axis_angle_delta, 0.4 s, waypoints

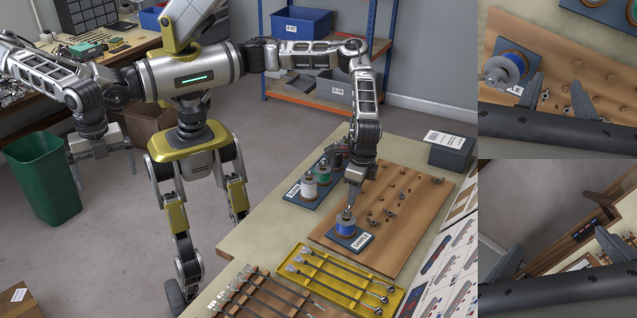R 352 -305 291, 0 0 -100, 0 100 0, 110. L 478 310 88, -6 -4 -100, -59 81 0, 42. Base. Camera 1229 -304 868, -77 29 -56, 39 92 -7

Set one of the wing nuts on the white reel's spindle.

right position: 0.0 0.0 0.0
left position: 5.9 2.8 -3.3; rotation: -0.15 0.22 -0.96 6.5
base: 0.0 0.0 0.0
